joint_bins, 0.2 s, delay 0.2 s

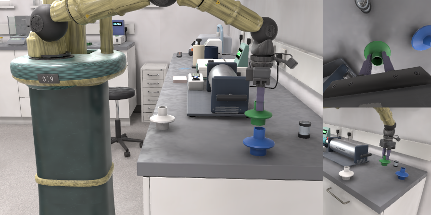R joints -70 72 38 57 -42 63 26, 112 651 972, 0 1 -100, 98 -17 0, 28. Torso joints 807. Camera 1229 434 1258, -96 -7 -26, -7 100 -1

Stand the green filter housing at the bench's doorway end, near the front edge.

132 124 128 137 128 124 130 47 128
